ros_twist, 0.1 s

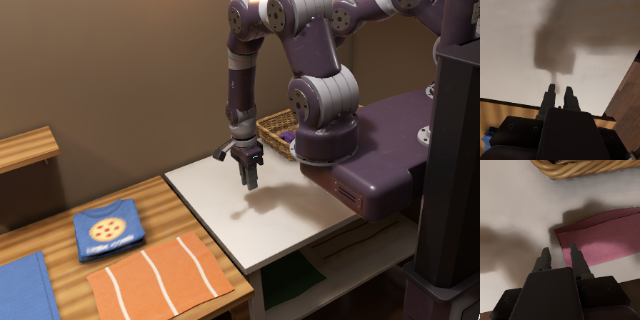R 400 -40 52, 2 -10 -99, 3 -99 10, 40. L 386 195 100, 1 -1 -100, -100 -1 -1, 21. Base. Camera -541 664 806, 77 -37 -52, -49 -87 -10

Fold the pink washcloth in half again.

right_twist: {linear: {x: -0.001, y: 0.000, z: -0.005}, angular: {x: 0.00, y: 0.00, z: 0.00}}
right_gripper: {position: 0.040}
left_twist: {linear: {x: 0.000, y: 0.000, z: 0.000}, angular: {x: 0.00, y: 0.00, z: 0.00}}
left_gripper: {position: 0.021}
cmd_vel: {linear: {x: 0.000, y: 0.000}, angular: {z: 0.00}}
